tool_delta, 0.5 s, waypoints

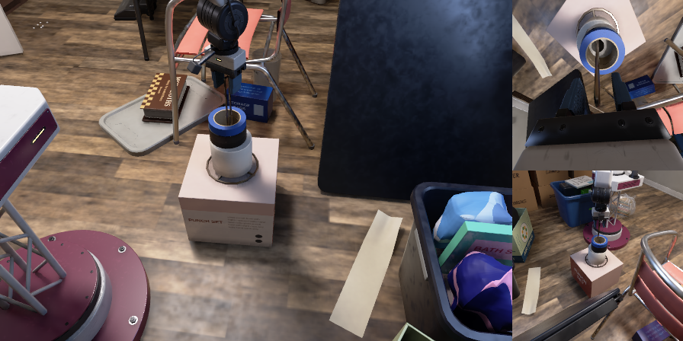R -79 559 850, 0 100 0, -83 0 56, 43. Camera 1125, 0 73 69, 100 0 0

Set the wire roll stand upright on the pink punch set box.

R500500436500500500500
